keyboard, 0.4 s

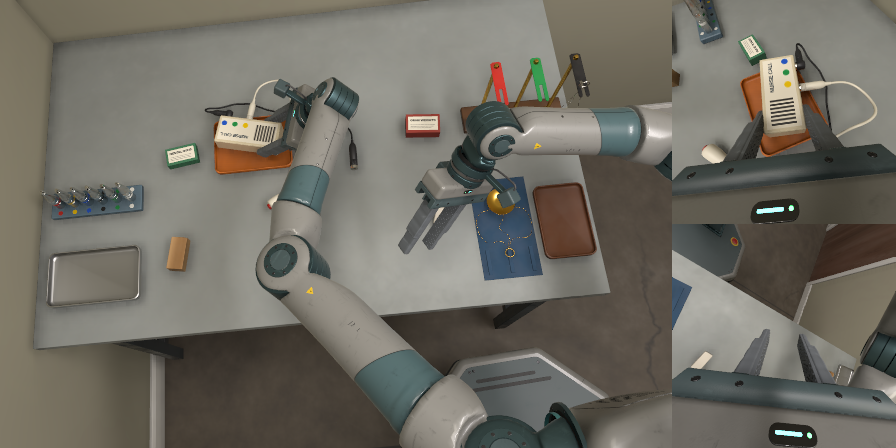R 85 1044 293, -41 79 -46, -77 -57 -28, 49. L -223 1184 580, -63 77 11, 18 0 98, 64. Camera 1227, -6 95 30, 100 6 0

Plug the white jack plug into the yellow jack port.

L> f13 s1 j1 x10
